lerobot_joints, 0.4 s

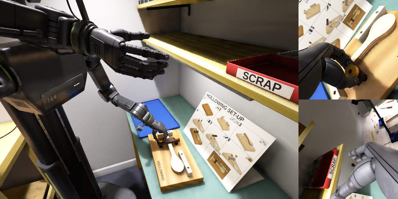R joints 142 40 -120 134 -134 69 22, 515 -82 646, 74 65 -16, 59 -75 -30, 81, tips 13 -10 103, 18 89 104, 3 90 105, -11 90 102, -24 88 86. L joints -9 23 -22 111 -10 -66 48, 415 207 105, 1 0 -100, -96 -27 -1, 24, tips 13 -20 105, 20 -58 105, 5 -57 106, -9 -33 55, -18 -33 50. Torso joints 921. Base. Camera 619 -371 703, -34 80 -49, 93 35 -8
{"right_j1.pos": 142.5, "right_j2.pos": 40.1, "right_j3.pos": -120.4, "right_j4.pos": 133.8, "right_j5.pos": -133.7, "right_j6.pos": 68.8, "right_j7.pos": 22.4, "right_grip.pos": 100, "right_thumb_x.pos": 12.5, "right_thumb_y.pos": -10.4, "right_thumb_z.pos": 103.3, "right_index_x.pos": 17.8, "right_index_y.pos": 89.0, "right_index_z.pos": 104.3, "right_middle_x.pos": 3.3, "right_middle_y.pos": 89.6, "right_middle_z.pos": 105.3, "right_ring_x.pos": -10.6, "right_ring_y.pos": 89.9, "right_ring_z.pos": 102.2, "right_little_x.pos": -23.6, "right_little_y.pos": 87.9, "right_little_z.pos": 85.8, "left_j1.pos": -9.3, "left_j2.pos": 22.7, "left_j3.pos": -21.5, "left_j4.pos": 110.8, "left_j5.pos": -9.7, "left_j6.pos": -66.0, "left_j7.pos": 47.7, "left_grip.pos": 30, "left_thumb_x.pos": 13.3, "left_thumb_y.pos": -20.5, "left_thumb_z.pos": 105.0, "left_index_x.pos": 20.2, "left_index_y.pos": -57.7, "left_index_z.pos": 105.4, "left_middle_x.pos": 5.2, "left_middle_y.pos": -57.3, "left_middle_z.pos": 105.9, "left_ring_x.pos": -8.5, "left_ring_y.pos": -33.4, "left_ring_z.pos": 55.4, "left_little_x.pos": -18.0, "left_little_y.pos": -32.7, "left_little_z.pos": 50.2, "t1.pos": 921.0, "forward.pos": 0.0, "left.pos": 0.0, "turn_left.pos": 0.0}

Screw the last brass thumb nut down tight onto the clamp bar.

{"right_j1.pos": 142.6, "right_j2.pos": 40.4, "right_j3.pos": -120.4, "right_j4.pos": 133.6, "right_j5.pos": -133.5, "right_j6.pos": 68.5, "right_j7.pos": 22.0, "right_grip.pos": 100, "right_thumb_x.pos": 12.5, "right_thumb_y.pos": -10.3, "right_thumb_z.pos": 103.3, "right_index_x.pos": 17.8, "right_index_y.pos": 89.0, "right_index_z.pos": 104.3, "right_middle_x.pos": 3.3, "right_middle_y.pos": 89.6, "right_middle_z.pos": 105.3, "right_ring_x.pos": -10.6, "right_ring_y.pos": 89.9, "right_ring_z.pos": 102.2, "right_little_x.pos": -23.6, "right_little_y.pos": 87.8, "right_little_z.pos": 85.8, "left_j1.pos": 11.3, "left_j2.pos": 52.9, "left_j3.pos": -47.0, "left_j4.pos": 103.1, "left_j5.pos": 50.3, "left_j6.pos": -35.8, "left_j7.pos": -8.4, "left_grip.pos": 8, "left_thumb_x.pos": 13.5, "left_thumb_y.pos": -33.3, "left_thumb_z.pos": 101.9, "left_index_x.pos": 19.0, "left_index_y.pos": -52.5, "left_index_z.pos": 104.2, "left_middle_x.pos": 5.2, "left_middle_y.pos": -52.3, "left_middle_z.pos": 103.9, "left_ring_x.pos": -8.5, "left_ring_y.pos": -33.4, "left_ring_z.pos": 52.4, "left_little_x.pos": -17.0, "left_little_y.pos": -32.7, "left_little_z.pos": 48.2, "t1.pos": 919.6, "forward.pos": 0.0, "left.pos": -0.1, "turn_left.pos": 0.0}
